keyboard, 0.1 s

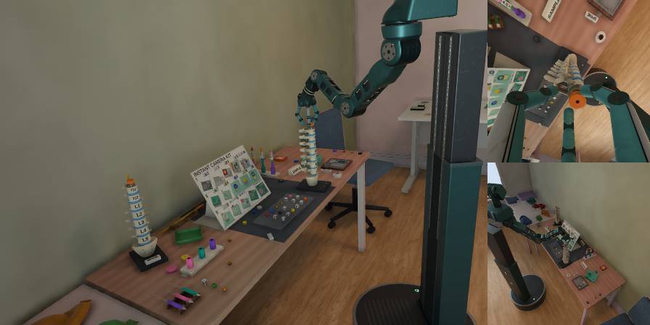R 275 479 1843, 0 100 0, 83 0 -56, 41, tips 0 -29 152, 26 15 152, -25 14 153. Base. Camera 841, -4 33 94, 99 12 0

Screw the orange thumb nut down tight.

> d1 s6 x2
